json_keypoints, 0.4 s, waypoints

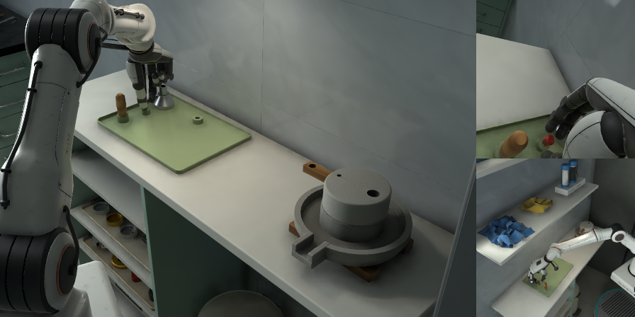R 432 706 50, 0 -1 -100, 46 89 -1, 29, tips 21 42 176, 33 92 178, 9 92 178, -14 57 94, -30 56 85. Camera 92 -652 728, 35 77 -53, 91 -42 0
{"arm": {"points": [432.5, 706.7, 170.1, 421.2, 684.4, 50.2, 443.7, 727.6, 49.9], "thumb": [21.3, 41.6, 176.2], "index": [33.4, 91.7, 178.4], "middle": [8.7, 91.6, 177.7], "ring": [-13.7, 57.0, 93.9], "little": [-29.9, 55.9, 84.8]}}

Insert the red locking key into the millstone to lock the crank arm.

{"arm": {"points": [430.3, 709.8, 167.8, 421.1, 691.8, 47.9, 439.2, 726.4, 47.7], "thumb": [21.3, 45.6, 176.2], "index": [33.4, 85.6, 177.4], "middle": [8.7, 86.6, 177.8], "little": [-30.4, 55.8, 84.8]}}
